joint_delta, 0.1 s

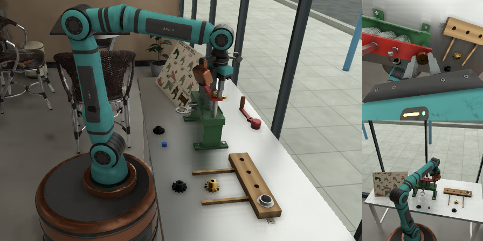R joints 20 -11 107 0 84 132, 512 -161 262, 1 0 -100, 47 -88 0, 27. Base. Camera 156 -1301 810, 16 85 -50, 99 -16 5

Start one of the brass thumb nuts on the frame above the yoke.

R501501499502503823491
